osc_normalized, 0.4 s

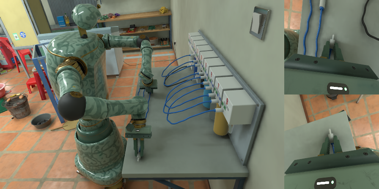R 403 -453 22, -4 -50 -87, -100 7 1, 14. L 439 64 21, 3 50 -86, 100 -7 -1, 14. Base. Camera 522 -984 664, -11 84 -53, 99 7 -11

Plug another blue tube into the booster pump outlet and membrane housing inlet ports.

[0.110, 0.180, 0.404, 0.000, 0.003, 0.253, 1.00, 0.002, 0.094, 0.366, -0.004, -0.002, -0.229, 1.00, 0.000, 0.000, 0.000]
